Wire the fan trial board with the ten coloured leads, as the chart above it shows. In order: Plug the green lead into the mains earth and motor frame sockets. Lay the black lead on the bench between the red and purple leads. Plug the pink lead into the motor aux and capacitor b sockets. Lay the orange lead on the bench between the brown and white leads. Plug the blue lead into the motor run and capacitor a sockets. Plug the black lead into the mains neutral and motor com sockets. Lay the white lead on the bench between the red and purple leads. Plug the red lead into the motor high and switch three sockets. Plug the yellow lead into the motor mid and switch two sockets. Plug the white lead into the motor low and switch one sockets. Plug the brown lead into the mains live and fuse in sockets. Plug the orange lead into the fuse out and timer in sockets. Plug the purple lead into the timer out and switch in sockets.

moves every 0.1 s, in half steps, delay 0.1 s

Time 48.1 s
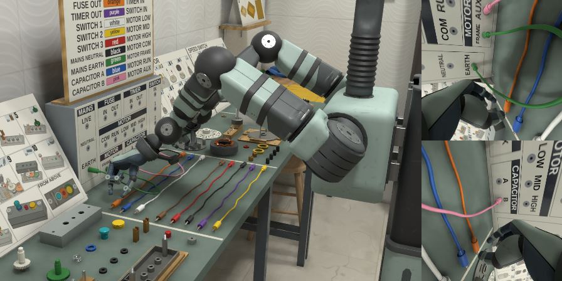C519 R481632629519580556406498535011t513523605i513556606m505536562r492534556e543549607 L448634540479581446593500463011t513477604i512444606m505464562r492466556e507548515

R502526499 L502524499
R503518501 L502516499499500503500
R504512499 L504512499
R504504499500502500500
Ri500499499
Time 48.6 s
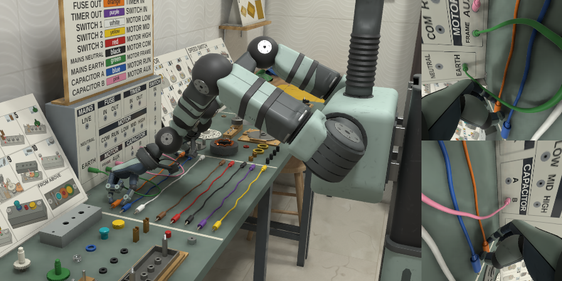C519 R481637628519580556406498535011t512523604i513557606m505536562r492534556e541553606 L447639540478581445593501463011t512477604i512444606m505464562r492466556e506552517

Lt501500501
hold
Rt501501500i500498500 Li501503500
Rt501505500i500497500 Lt501497500i501506500
Lt501495500i501506500
Ri500496500 Lt501494500i501507500
Rt501505500i501496500 Lt501495500i501508499
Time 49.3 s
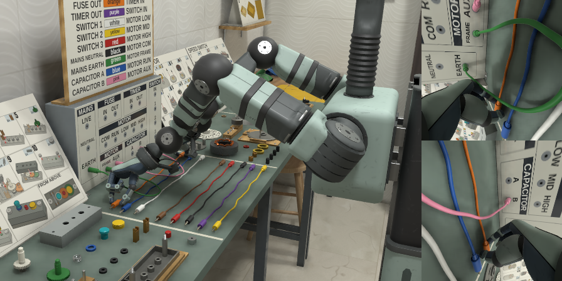C519 R481638628520580556407498535006t512526605i513554605m505536562r492534556e540553606 L447639540478581445593501463006t512474605i513447606m505464562r492466556e506552517

Rt501505500i501496500 Lt500495500i501509499
Rt501505500i501495500 Lt500495500i501508499
R502502499i500494500 Lt500495499i501508498
Rt501504499i501495499 Lt501489497i502514496m500500498r500500498
Rt501508497i501492497m500500498r500500498 Lt502485495i503518494m500500497
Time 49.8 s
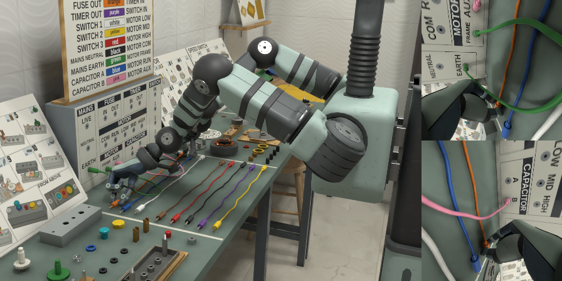C519 R481637628520580556406498535002t512530605i513551606m505536562r492534556e540553606 L447639540477581445593501463002t512471605i513450607m505464562r492466555e506552517

Rt501512495i502488495m500500497 Lr500500497
Rr500500497 Lm500500497
Rt501512496i502487495m500500497 Lm500500497r500500498
Ri502487496m500500497r500500498
Rr500500498 Lm500500497r500500498
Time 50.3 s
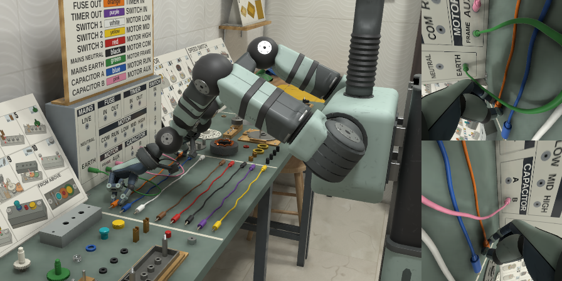C519 R480638628520580556407498535000t512531604i513551605m505537559r492534553e540553606 L447639540477581445593501463000t512471605i513451607m505464558r492466552e506552517

hold
Rm500500497r500500498
Lm500500498r500500498
Rr500500498
Rm500500498r500501498
Lm500499499r500499498
hold
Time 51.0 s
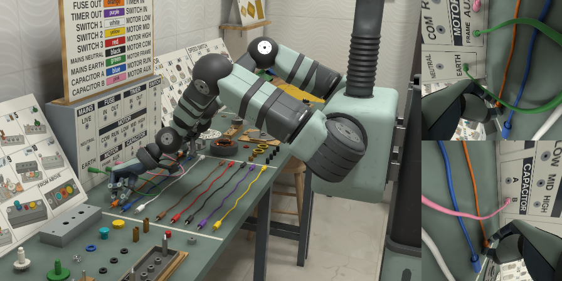C519 R481637628520580556407498535000t512531604i513551606m505537554r492534549e540553606 L447639540477581445593501463001t512471605i513451607m505464554r492466549e506552517

hold
R508480499m500501499r500501499 L507480497
R518460495 L519460493m500499499r500499499
R545452485t501510497i502489496 L547454484t502487496i503516495
R576460475t501506498i501492497 L578462474t501490497i502512496r500499500
R591472469t501505499i501493498m500500501r500500501 L593472468t501492498i502511497m500501502r500500501
